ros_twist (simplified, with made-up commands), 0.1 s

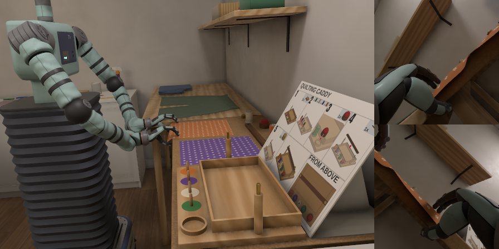R 508 -85 -8, 81 14 -58, 57 10 82, 43, tips 13 10 105, 18 66 105, 3 66 105. L 505 115 -7, 81 11 -57, -57 -8 -82, 44, tips 13 -10 105, 18 -67 106, 4 -65 106. Base. Camera 554 -1324 424, 1 96 -29, 100 -4 -7

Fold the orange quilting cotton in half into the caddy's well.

right_twist: {linear: {x: -0.011, y: -0.002, z: 0.009}, angular: {x: 0.00, y: 0.00, z: 0.00}}
right_gripper: {position: 0.034}
right_thumb: {thumb_x: 0.000, thumb_y: 0.019, thumb_z: 0.000}
right_index: {index_x: 0.000, index_y: -0.018, index_z: 0.000}
right_middle: {middle_x: 0.000, middle_y: -0.015, middle_z: 0.000}
left_twist: {linear: {x: -0.006, y: 0.003, z: 0.012}, angular: {x: 0.00, y: 0.00, z: 0.00}}
left_gripper: {position: 0.035}
left_thumb: {thumb_x: 0.000, thumb_y: -0.017, thumb_z: 0.000}
left_index: {index_x: 0.000, index_y: 0.013, index_z: 0.000}
left_middle: {middle_x: 0.000, middle_y: 0.014, middle_z: 0.000}
cmd_vel: {linear: {x: 0.000, y: 0.000}, angular: {z: 0.00}}
